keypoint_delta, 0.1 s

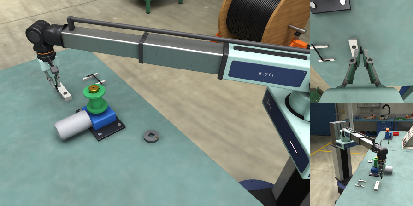R -413 660 878, 0 100 0, -83 0 -56, 9. Base. Camera 755, 0 66 75, 100 0 0

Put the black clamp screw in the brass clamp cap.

R529476483483500503517500497 B500500500
